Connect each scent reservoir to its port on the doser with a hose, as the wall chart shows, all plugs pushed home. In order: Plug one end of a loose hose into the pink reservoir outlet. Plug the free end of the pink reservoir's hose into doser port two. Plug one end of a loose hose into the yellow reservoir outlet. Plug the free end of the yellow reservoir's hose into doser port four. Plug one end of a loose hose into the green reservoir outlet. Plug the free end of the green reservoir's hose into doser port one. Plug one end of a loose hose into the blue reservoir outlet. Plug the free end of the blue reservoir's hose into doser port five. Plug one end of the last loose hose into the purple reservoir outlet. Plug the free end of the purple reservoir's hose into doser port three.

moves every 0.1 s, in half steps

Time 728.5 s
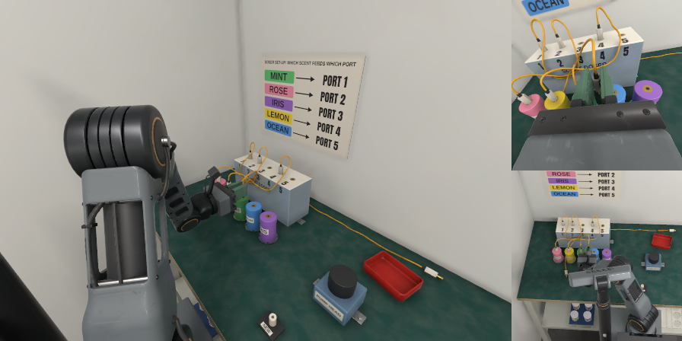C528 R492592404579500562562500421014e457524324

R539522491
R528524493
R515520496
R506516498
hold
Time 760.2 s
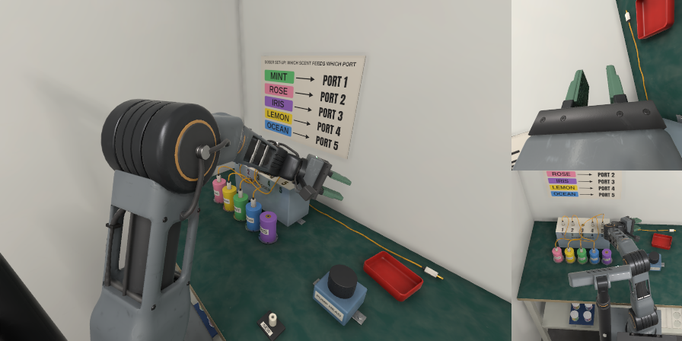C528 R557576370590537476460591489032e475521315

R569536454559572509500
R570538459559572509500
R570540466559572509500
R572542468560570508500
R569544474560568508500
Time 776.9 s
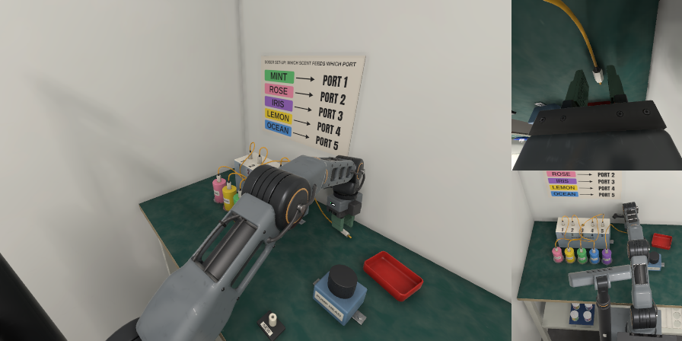C528 R568624392504599491589500545032e508556338

R500530497
R499520498
R500510500
hold
hold
R500502500500500500468
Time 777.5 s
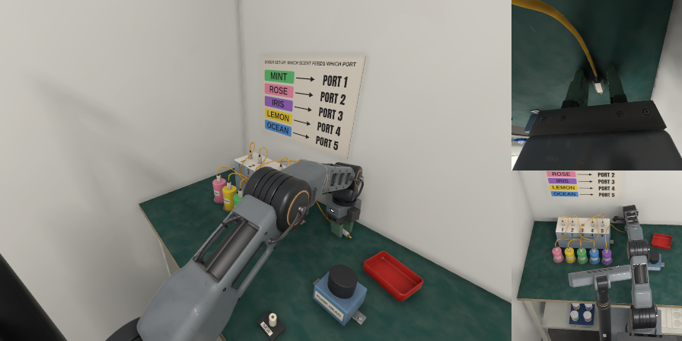C528 R568629391505599491589500546032e508557338

hold
R500500500
hold
hold
hold
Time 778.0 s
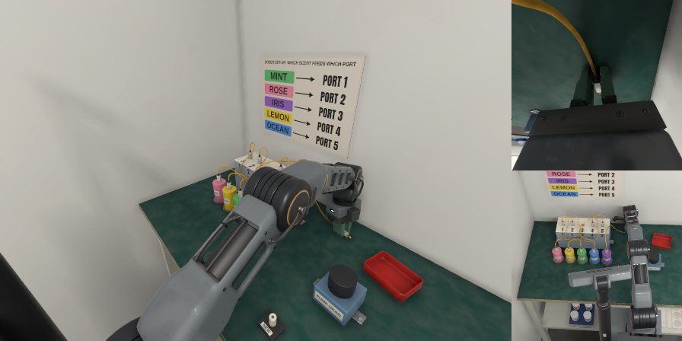C528 R568629391505599491589500546015e508557338

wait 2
R500482500
R500458500
R497428500506502501500
R490412498511504504500
R478396492521508506500
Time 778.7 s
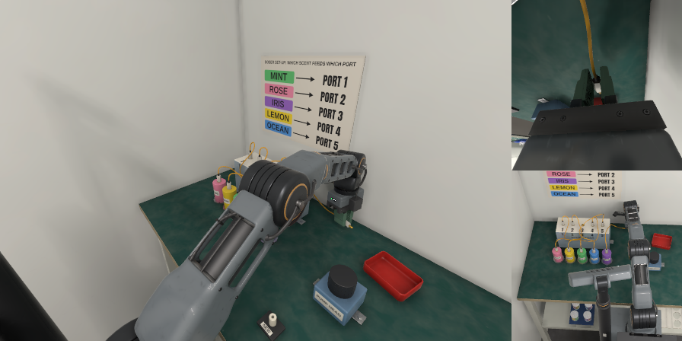C528 R567616391504600495590499544015e506551335

R463390486529512510500
R451390481537516511500
R443394477542518510500
R434400476544522510500
R425404478549524509500
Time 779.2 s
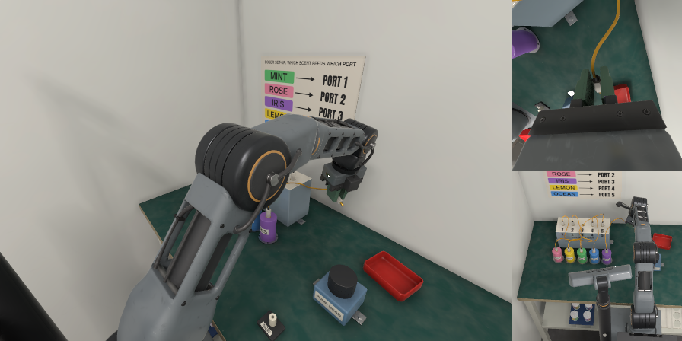C528 R554588387498596528595494530015e493528318

R418410482552528510500
R412416487555530507500
R407428496557534503500
R402440510558536502500
R404454534557538500500
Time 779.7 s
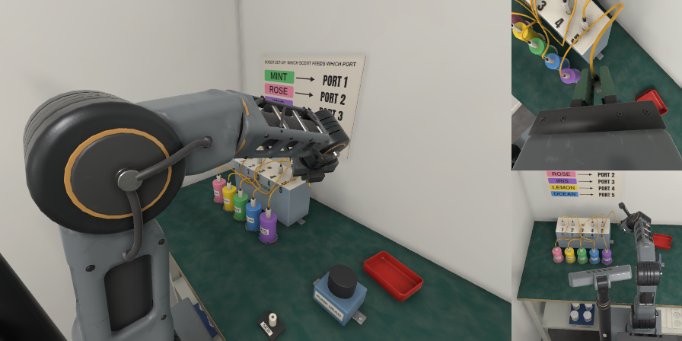C528 R531568385509571570600491497015e466516294

R408468554550540498500
R414484572542538494500
R419492584533536493500
R428498592526534491500
R430496598522534490500
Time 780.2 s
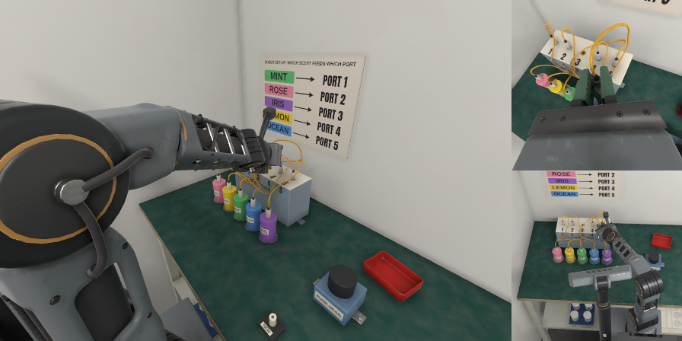C528 R510564404538542583592493461015e460515289

R437492600521538488500
R447492605523542487500
R466502610527546486500
R485516608530546486500
R504536587526534487500
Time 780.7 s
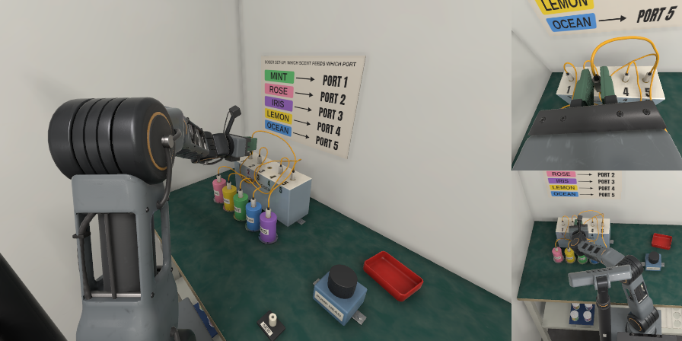C528 R499564430571520568570496428015e461521319

R518548563520522489500
R522544536
R519536520504504499500
R512518508
hold
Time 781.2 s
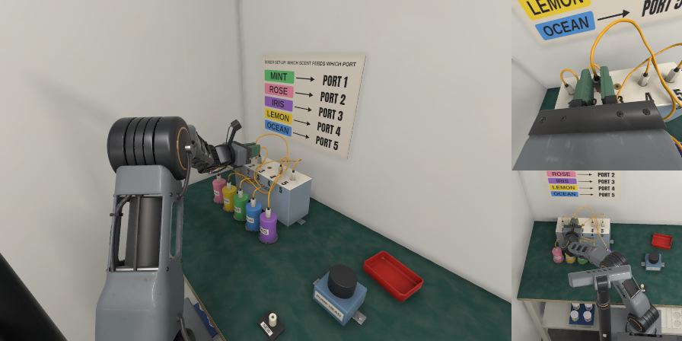C528 R502574440578511561561500421015e461530334

hold
R500500500
hold
hold
R515504496
R531508493
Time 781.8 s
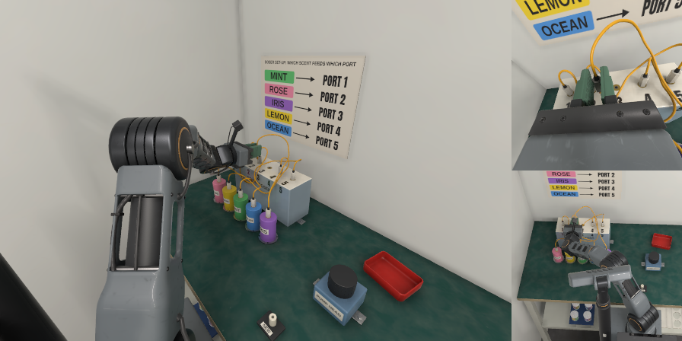C528 R504574440578511561562500421015e461530334

R544512490
R545514489
R536520491
R526524494
R513522497
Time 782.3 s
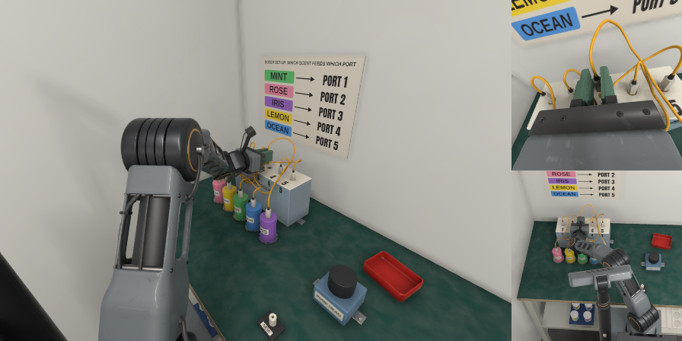C528 R513579438578511561562500421015e465531335

R506516498
R502508499
hold
hold
hold
R502504499
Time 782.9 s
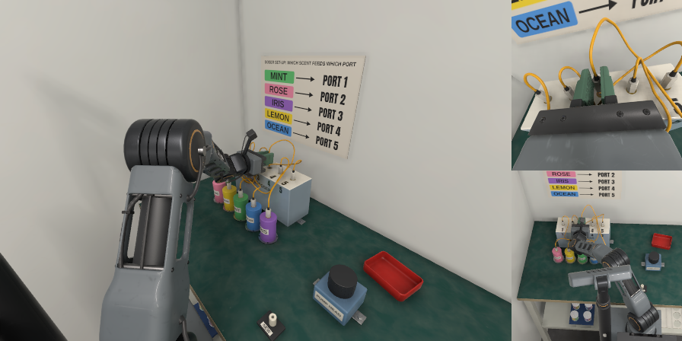C528 R514581438578511561562500421015e466531336

R502508499
R502510499
R500508500
R500510500
R500512500
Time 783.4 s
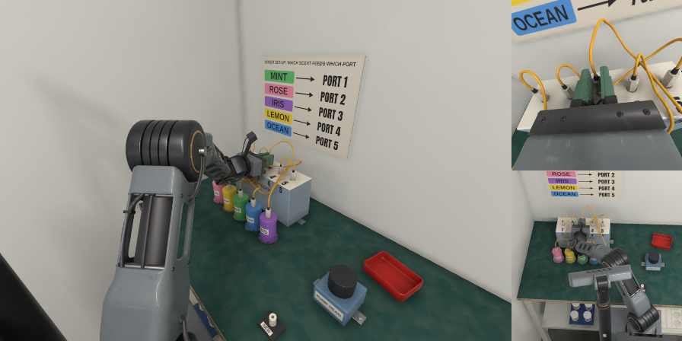C528 R514582438578510561562500421015e466532336

hold
hold
hold
hold
R499512498
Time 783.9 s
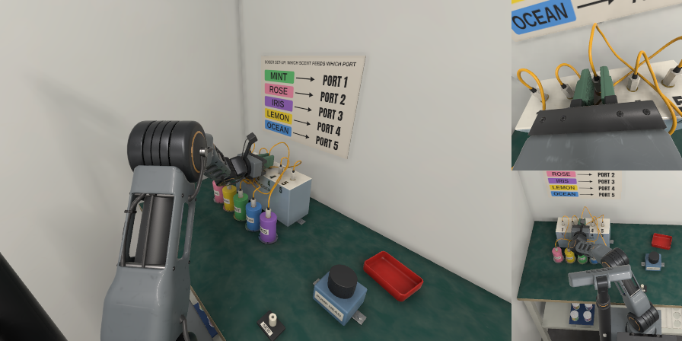C528 R514583438578510561562501421015e466532337

R499518498
R500522500
R502524499
R502524499
R502522499
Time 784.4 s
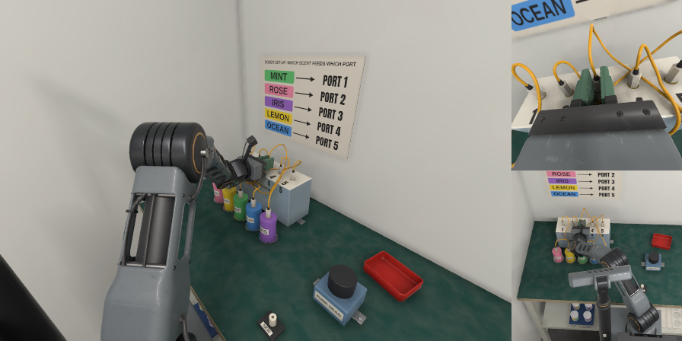C528 R514585438578509561562501421015e466533338

hold
hold
R500512500
R500506500
R500500500
R499496498
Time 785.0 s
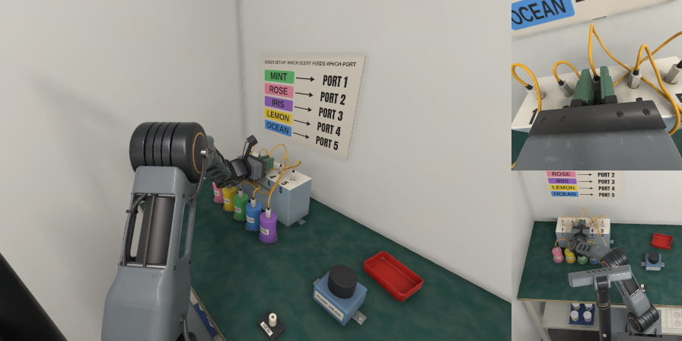C528 R514585438578510561562500421015e466533338

R500496497500500500500
hold
hold
R500500500
hold
hold
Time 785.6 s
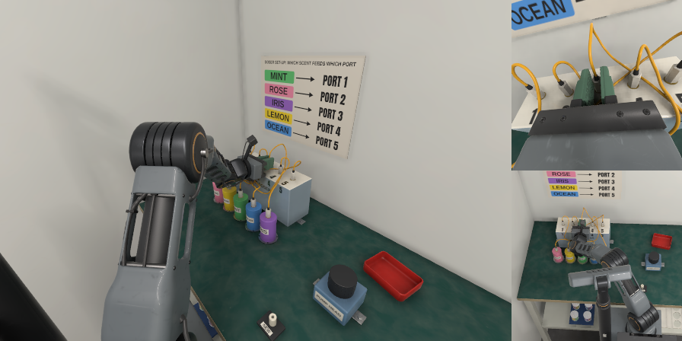C528 R514585438578510561562500421015e466533338

hold
R500500500500500500515
R500500500500500500514
hold
hold
R502500499
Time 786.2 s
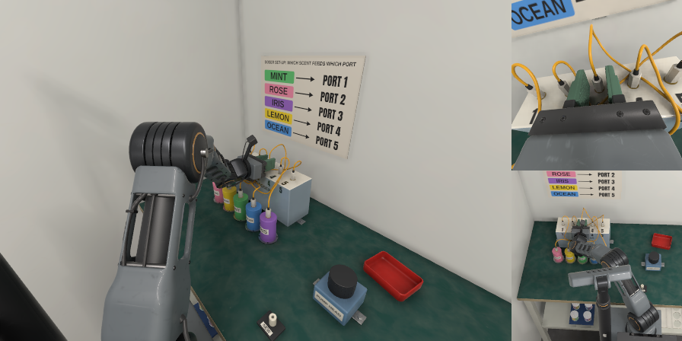C528 R514585438578510561562500421029e466533338

hold
R499500498
R489496493
R479492484
R466486474
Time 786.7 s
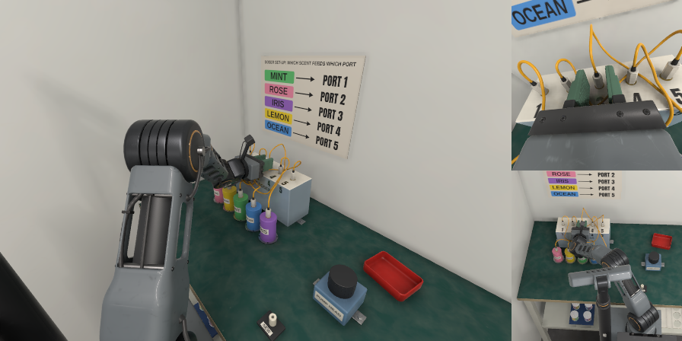C528 R511584435578510561562500421029e465532336

R457480466
R448460462
R450438461
R451426465
R448426470500502500527
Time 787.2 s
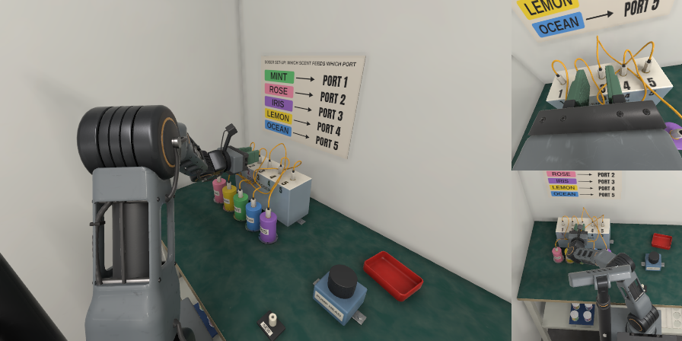C528 R498571426578510561562500421029e460524324

R433450472502502499500
R419484470502502496540
R412512468502502496540
R414524464503500495540
R418532459505500493540
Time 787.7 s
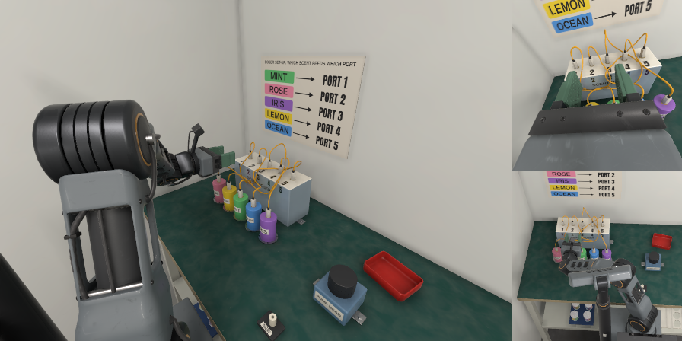C528 R477570417579506561561500421059e454521318

R421534456505500493540
R428530458505500493500
R438524462505498493500
R454516473
R466512481
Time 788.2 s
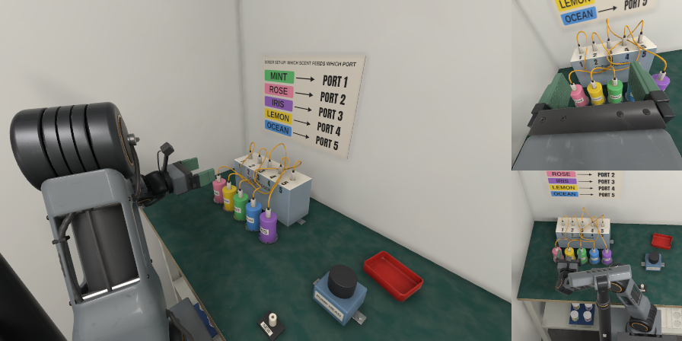C528 R461576408579501562562500421094e448522318

R482506491502500499500
R495502497
R500500500
hold
hold
hold
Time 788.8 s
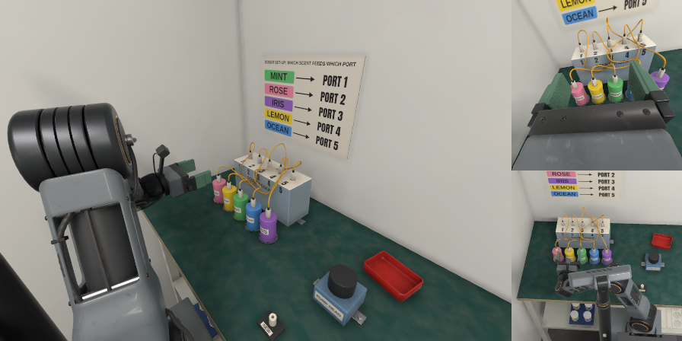C528 R459577407579500562562500421094e446522318

R520498499500500500460
R543496499498500501460
R571494499498498501460
R588492501
R602490502497498503460
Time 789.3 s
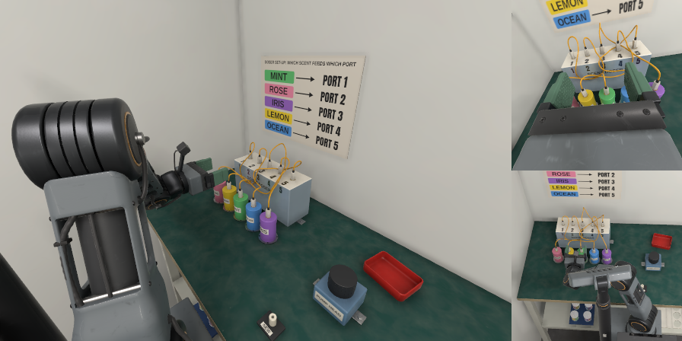C528 R472575407578500563563500422082e452520315

R608486503497500505460
R609482501495500507460
R607482498495500507500
R609482494497502505500
R607484493497502505500
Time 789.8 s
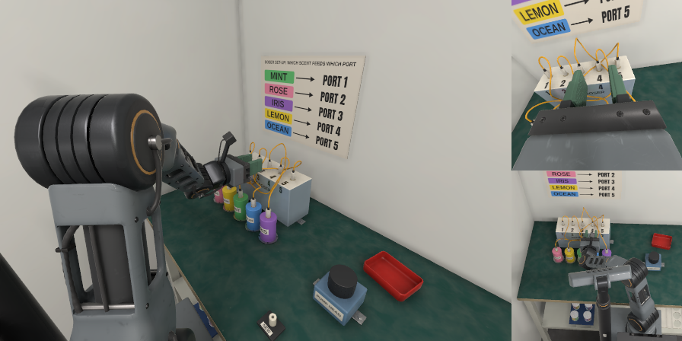C528 R501571407578506562562500422037e460518308

R604496498497502505500
R598512503497502505500
R579534515
R561546528
R546548532
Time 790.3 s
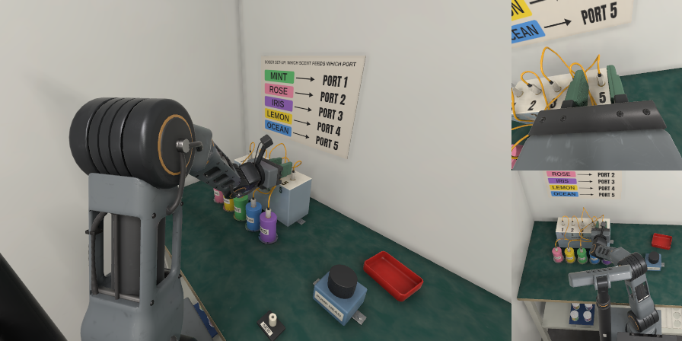C528 R525577411578510561562500421033e467520314

R538542528
R529534523
R524526519
R517518515
R513512510
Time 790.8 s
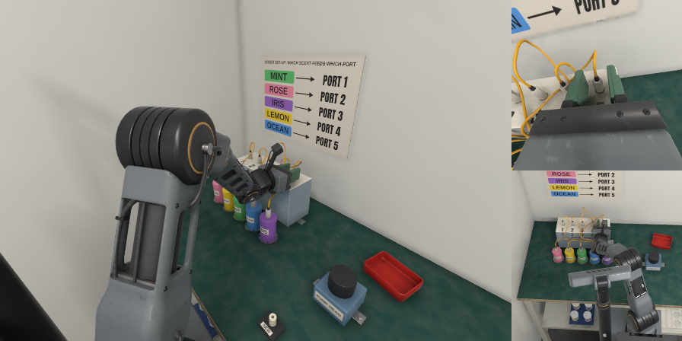C528 R531584416578510561561500421033e471524324

hold
R503502503
hold
hold
R501500502500500500467
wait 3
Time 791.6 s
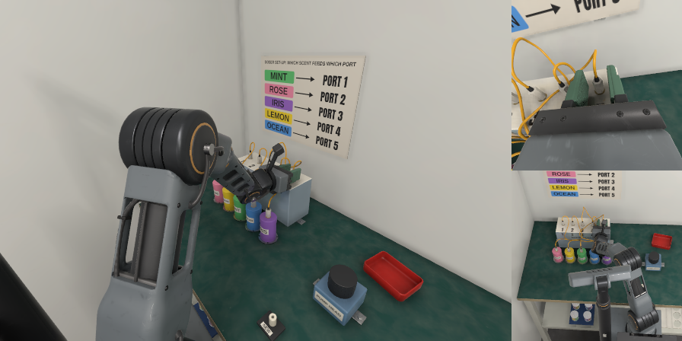C528 R532585416578511561562500421031e472525324

hold
hold
hold
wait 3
R503504500
R500508500
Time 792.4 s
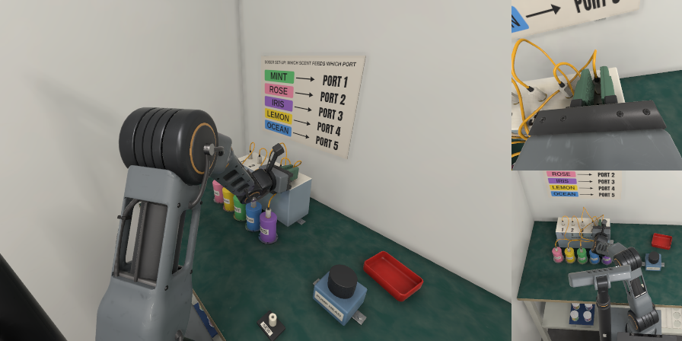C528 R532585416578510561562500421015e472525325

R501512502
R501516502
R501520502
R501522502
hold
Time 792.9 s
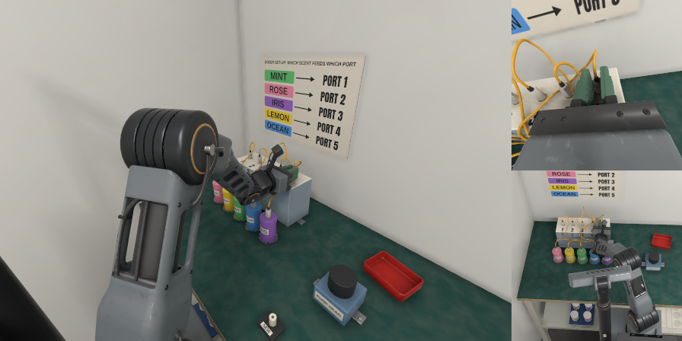C528 R532585416579508561561501421015e472525325

hold
R503512500
R503504500
R503502500
hold
hold
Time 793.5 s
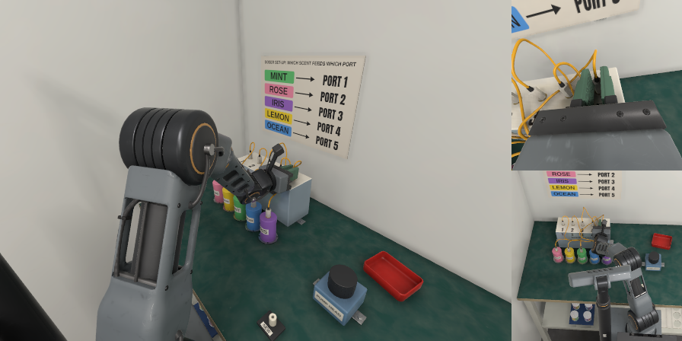C528 R532585416578510561562500421015e472525325

R501502502500500500515
R501502502500500500514
hold
hold
hold
hold
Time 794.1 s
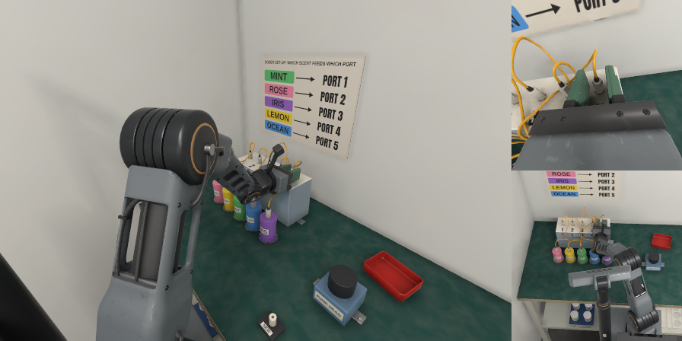C528 R532585416578510561562500421029e472525325

R495498497
R484496487
R470490476
R457484466
R450466461
